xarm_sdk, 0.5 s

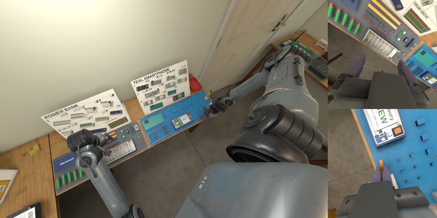R 161 -484 18, 20 27 -94, 81 -58 1, 8. L 495 87 221, 0 0 -100, 0 -100 0, 94. Base. Head -52 66. Camera 197 -47 902, 25 -32 -91, -79 -62 0
right.set_servo_cartesian([161.0, -483.6, 18.4, 179.5, -19.9, 54.6])
right.set_gripper_position(74)
left.set_servo_cartesian([495.3, 86.8, 221.3, 180.0, 0.0, 0.0])
left.set_gripper_position(850)
base.move(0.0, 0.0, 0.0)
head.move(-51.9, 66.0)

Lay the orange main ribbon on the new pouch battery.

right.set_servo_cartesian([186.7, -449.7, 51.9, 179.9, -20.0, 57.5])
right.set_gripper_position(68)
base.move(0.0, -0.1, 0.0)
